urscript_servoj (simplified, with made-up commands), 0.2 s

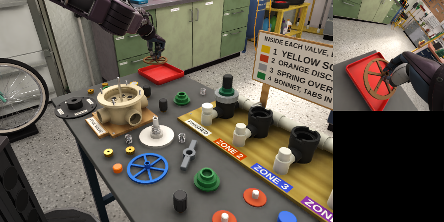R joints 17 54 -21 71 33 -50 44, 488 -500 98, 0 1 -100, 79 -61 -1, 7, tips 11 29 104, 19 49 105, 4 47 105, -8 36 47, -18 35 43. Torso joints 821. Base. Camera -565 -530 471, 85 0 -53, -3 -100 -5
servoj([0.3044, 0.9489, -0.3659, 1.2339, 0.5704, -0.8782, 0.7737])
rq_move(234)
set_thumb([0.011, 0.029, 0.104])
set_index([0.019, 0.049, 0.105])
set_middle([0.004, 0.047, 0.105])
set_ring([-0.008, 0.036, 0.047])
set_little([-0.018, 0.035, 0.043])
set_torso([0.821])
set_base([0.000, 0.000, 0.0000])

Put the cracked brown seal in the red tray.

servoj([0.3673, 0.8622, -0.3747, 1.0302, 0.4924, -0.8035, 0.7893])
rq_move(255)
set_thumb([0.014, 0.048, 0.097])
set_index([0.017, 0.036, 0.100])
set_middle([0.005, 0.038, 0.101])
set_ring([-0.008, 0.035, 0.047])
set_base([0.000, 0.000, 0.0003])
